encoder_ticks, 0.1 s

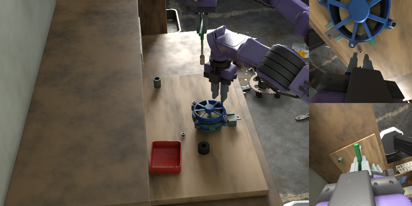R joints 107 67 103 102 -8 -158 -153, 452 -339 215, 0 0 -100, -99 17 0, 11. L joints 125 -16 63 75 -21 -81 152, 407 -164 60, 0 -1 -100, 82 -57 1, 21. Torso joints 607. Base. Camera 538 1027 982, 6 -78 -62, -100 -1 -7
3262,2810,3222,3204,1957,253,306,11,3475,1864,2765,2905,1809,1123,3781,21,607,0,0,2048

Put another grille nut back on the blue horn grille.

3264,2809,3221,3203,1958,252,307,0,3461,1856,2750,2908,1793,1149,3773,21,607,0,0,2048
